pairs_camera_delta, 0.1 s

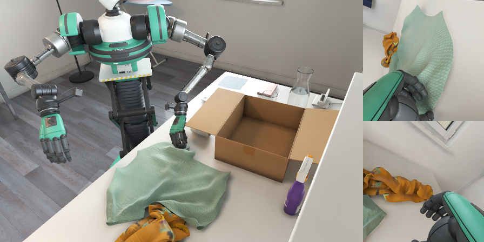R -384 109 861, 13 88 46, 35 39 -85, 51, tips 15 14 124, 21 80 125, 4 80 125, -13 81 122, -28 83 110. L 7 110 1234, 42 85 31, 58 -51 63, 28, tips 15 -27 124, 20 -71 125, 4 -70 125, -13 -68 121, -27 -71 109. Camera 852, -5 -79 -60

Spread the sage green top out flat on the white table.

R: position x=+0 y=+0 z=+0 grip=-1 thumb thumb_x=+0 thumb_y=+0 thumb_z=+0 index index_x=+0 index_y=+0 index_z=+0 middle middle_x=+0 middle_y=+0 middle_z=+0 ring ring_x=+0 ring_y=+0 ring_z=+0 little little_x=+0 little_y=-1 little_z=+0 | L: position x=+1 y=+1 z=+1 rotation rx=+0.3 ry=+0.0 rz=-0.2 grip=-3 thumb thumb_x=+0 thumb_y=-5 thumb_z=-1 index index_x=+1 index_y=+3 index_z=+0 middle middle_x=+0 middle_y=+1 middle_z=+0 ring ring_x=+0 ring_y=+3 ring_z=+0 little little_x=+0 little_y=+3 little_z=+0
